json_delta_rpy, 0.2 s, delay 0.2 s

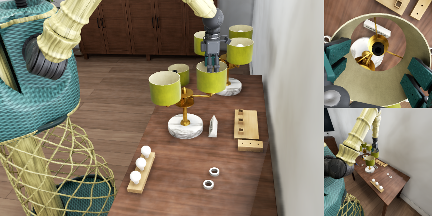R 727 -347 339, -1 0 -100, -48 -87 0, 98. Base. Camera 0 -1370 937, 35 77 -53, 89 -46 -7

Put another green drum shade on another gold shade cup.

{"arm": {"position": {"x": -0.4, "y": -0.6, "z": -1.5}, "grip": 0.88}}
